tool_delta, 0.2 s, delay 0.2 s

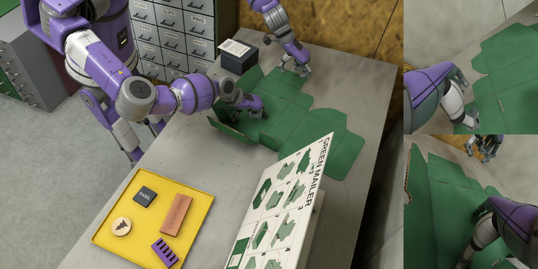R 132 903 817, 4 100 1, 98 -4 21, 79, tips 14 -20 118, 15 105 124, 6 44 74, -10 40 66. L 295 821 942, -5 100 1, -90 -4 44, 32, tips 15 -14 112, 15 -79 112, 6 -44 75, -10 -40 66. Base. Camera 914, -4 77 63, 100 5 0

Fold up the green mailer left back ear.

R498492520504500501485t503504502i502486504m500500499r500500500 L491473525496502465497t501499496i501501496m500500500r500500500 B500500500
